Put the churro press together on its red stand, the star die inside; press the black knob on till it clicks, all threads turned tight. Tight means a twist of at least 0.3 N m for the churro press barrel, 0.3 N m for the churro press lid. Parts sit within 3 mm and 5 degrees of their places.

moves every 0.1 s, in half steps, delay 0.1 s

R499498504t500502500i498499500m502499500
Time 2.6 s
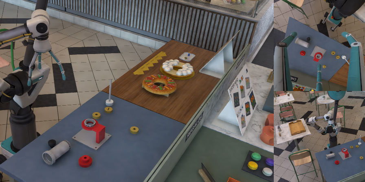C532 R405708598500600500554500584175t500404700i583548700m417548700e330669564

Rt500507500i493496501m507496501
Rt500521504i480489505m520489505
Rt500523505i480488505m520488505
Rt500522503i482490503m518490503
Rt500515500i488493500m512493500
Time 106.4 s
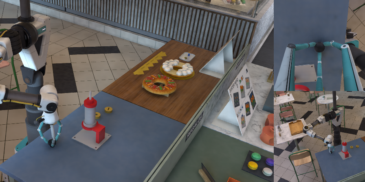C532 R417786568500600500460500592033t500479698i519511699m479513699e342681533

R515394512
R524370517
R531360522
R537356525
R541354525t500525491i465480484m533479485
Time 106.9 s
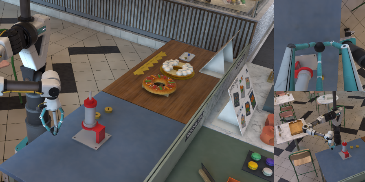C532 R423761571500600500460500592033t500479698i519511699m479513699e342678533

R543354528t500529490i461478481m537477482e543460497
R543354528t500532488i458475478m541475479e549454498
R543356530e554448501
R543356530m542475479e556446503
R546356532
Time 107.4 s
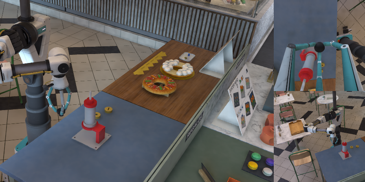C532 R430736576500600500460500592032t500479698i518511699m479513699e353669533

R550358533
R559366540
R573378546
R590404556
R605432564e614442537
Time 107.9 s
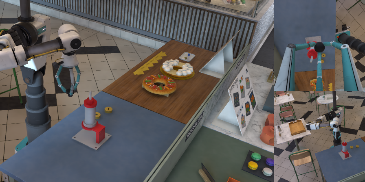C532 R443711582500600500460500592032t500479698i519511699m479513699e370657536

R610466567e610454538
R603494564
R578516550t500528490i462478481m538478482
R550526533t500521493i470482486m530482487
R526524517
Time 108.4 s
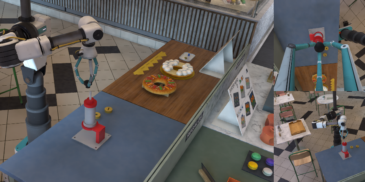C532 R461709593499600500460499592032t500479698i519511699m479513699e390651543

hold
Ri470483487
hold
R498498504
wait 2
R498500502t500526491i464479483m537479483
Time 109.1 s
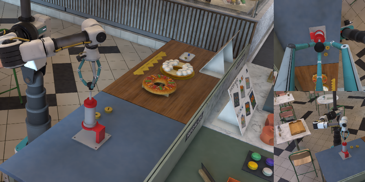C532 R463711593500600500460500592032t500479698i519511699m479513699e391651543

R498504502t500528491i462478482m538478482
R498512502t500528490i462478481
R496518501
R498522502
R498526502
R500526502
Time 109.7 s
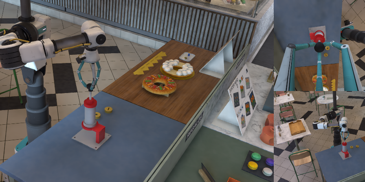C532 R462715593500600500460500592032t500479698i518511699m479513699e390653542

R499528504
R499528504
R498526504
R498526502t500532488i457476478m543475478
R500528502t500538484i453473474m546473476
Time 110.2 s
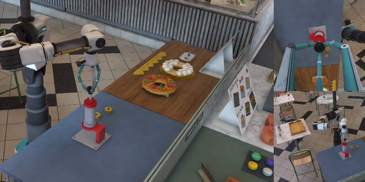C532 R462718593501600500460500592032t500478698i518511698m479512698e390654542

R500528502t500542481i449471470m551471472
hold
Rt500541482
hold
hold
R500516502
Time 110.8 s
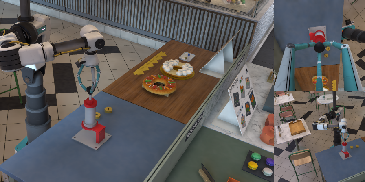C532 R462719593501600501460500592032t500479697i518511698m479512698e390655542

R500502502
R500478502
R499452504
R499428504e495470507
R497412506t500537485i454473474m546473475e495462509
R495422505t500530489i462477481m538478482
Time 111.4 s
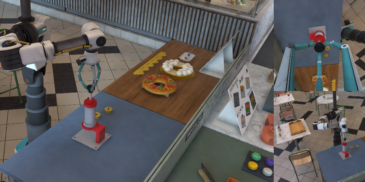C532 R462712593500600501460499592031t500479697i518511698m479512698e391651543

R498440504t500533488i458476479m542476480
R498464502t500537485i454473474m547473475
R498480502t500541482i449470469m551470471
hold
R499494504498500500500i449471470
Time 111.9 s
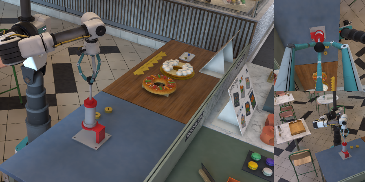C532 R462703593500600501460499592032t500479697i518511699m479512698e390648544

hold
hold
hold
R498506502
R498516502
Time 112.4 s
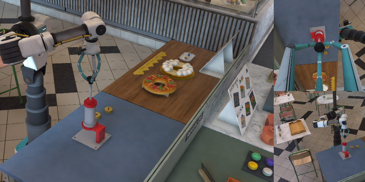C532 R462703593500600500460500592032t500479697i518511699m479512698e391648544

R498534504
R499550504
R499560504
R500562502
R498554502
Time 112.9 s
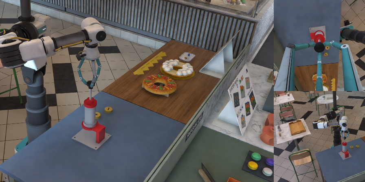C532 R462714593500600500460500592032t500479697i518511699m479512698e391652543

R498540502
R498524502
hold
hold
hold
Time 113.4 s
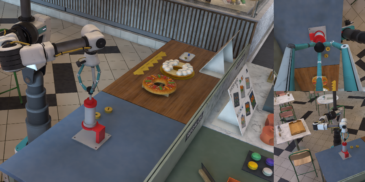C532 R462718593500600500460500592032t500479697i518511699m479512698e390654542

R499496504t500531488i460477480m540477481
R499494504t500511497i486492495m514492496
Rt500499500i500500501m500500501
R499492504t500499500i501500500m499500500
R498478504t500498500i501500500m499500500
R497462506i501501499m499501499
R488430513t500494500i506504499m496503499e491474505
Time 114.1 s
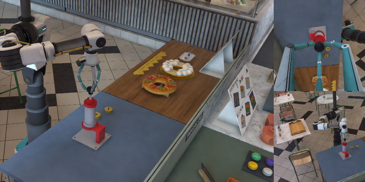C532 R462716593500600500460500592037t500476698i521512699m477513699e391653542

R475410525t500487501i512507500m490506500e489462509
R450410546t500482502i515509501m486508501e481462506
R431424564t500487501i512506501e479466503
R429450563m495503500e480476501
R443470553
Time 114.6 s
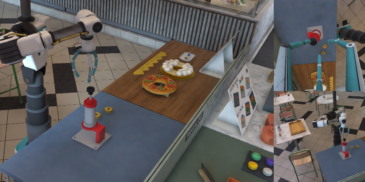C532 R454701601500600500460500592074t500457699i537521700m462522699e389646544

R463484534
hold
hold
hold
hold
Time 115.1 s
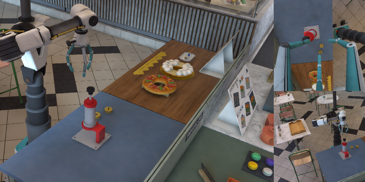C532 R449699605500600500460500592074t500457699i538522700m462522699e388645544

hold
hold
hold
hold
hold
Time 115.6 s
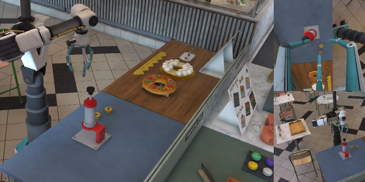C532 R449699605500600500460500592074t500457699i538522700m462522699e388645544

hold
hold
hold
hold
hold
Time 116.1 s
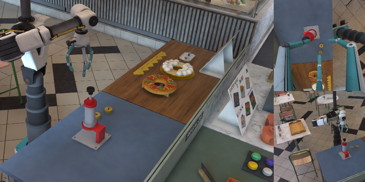C532 R449699605500600500460500592074t500457699i538522700m462522699e388645544

done
